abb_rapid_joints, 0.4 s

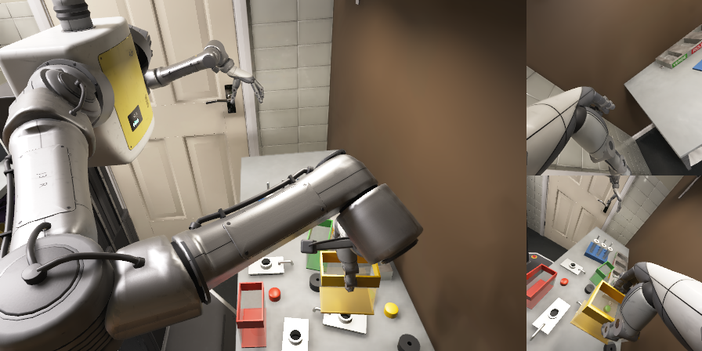R joints 38 76 -38 104 111 -67 -55, 562 -373 1123, 1 -1 -100, 13 99 -1, 53, tips 12 13 134, 25 82 136, 7 82 135, -11 83 131. L joints -29 50 29 130 56 -71 8, 368 564 1087, 0 0 -100, -100 0 0, 104, tips 9 10 133, 25 -112 135, 7 -113 135, -11 -113 131. Torso joints 922. Base. Camera 431 -769 1615, -1 82 -57, 100 -3 -7
T_ROB_R: MoveAbsJ [38.1,76.2,-38.0,104.2,111.3,-67.2,-55.4], vmax, fine, tool0;
T_ROB_R: g_MoveTo 52.6;
T_ROB_R: Set_thumb [12.5,13.3,133.9];
T_ROB_R: Set_index [24.6,81.9,135.5];
T_ROB_R: Set_middle [6.5,82.4,135.5];
T_ROB_R: Set_ring [-11.2,83.0,131.4];
T_ROB_L: MoveAbsJ [-29.3,49.8,28.9,130.3,56.2,-70.5,8.0], vmax, fine, tool0;
T_ROB_L: g_MoveTo 103.7;
T_ROB_L: Set_thumb [8.8,9.9,133.1];
T_ROB_L: Set_index [24.9,-112.5,134.8];
T_ROB_L: Set_middle [6.5,-112.6,135.3];
T_ROB_L: Set_ring [-11.3,-113.2,131.3];
Set_torso [922.1];
Set_base [0.0,0.0,0.0];

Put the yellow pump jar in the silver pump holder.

T_ROB_R: MoveAbsJ [48.4,69.0,-39.9,106.5,107.3,-70.8,-43.3], vmax, fine, tool0;
T_ROB_R: g_MoveTo 37.7;
T_ROB_R: Set_thumb [13.6,36.8,130.0];
T_ROB_R: Set_index [23.6,68.9,133.2];
T_ROB_R: Set_middle [6.3,74.4,133.4];
T_ROB_R: Set_ring [-11.1,79.5,130.5];
Set_base [-0.1,-0.1,0.0];
